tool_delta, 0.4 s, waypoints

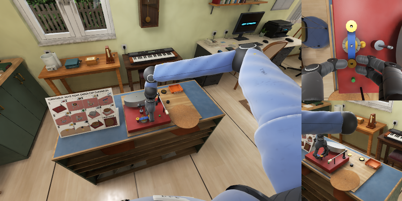R -9 730 538, -4 100 1, -21 -1 98, 20, tips 0 -22 158, 15 20 160, -15 20 160. Base. Head -7 46. Camera 1679, 0 72 69, 100 0 0

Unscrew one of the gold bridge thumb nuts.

R500500501500500476495t500497500i500492500m500492500 B500500500
